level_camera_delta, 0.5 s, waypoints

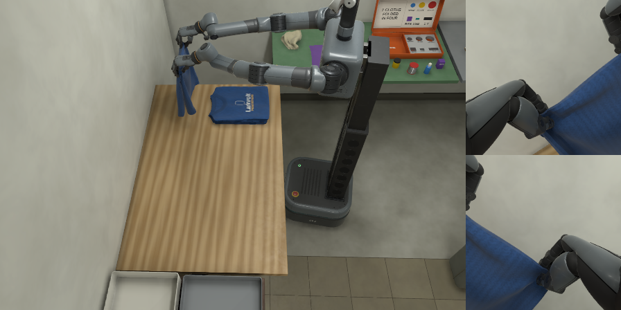R -343 1370 1722, -39 92 1, -92 -39 3, 3, tips 12 32 124, 24 50 125, 6 52 126, -13 51 122. L -345 1372 1517, -37 93 1, 93 37 -2, 4, tips 21 -31 124, 24 -52 125, 6 -51 125, -13 -48 122. Base. Camera 1758, -4 81 58, 100 5 0

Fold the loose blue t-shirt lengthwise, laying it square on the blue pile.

R500502500500500500497t508532487i498481491m500489494r500497499 L500502500500500500497t499470488i499521490m500508495r500500500 B500500500
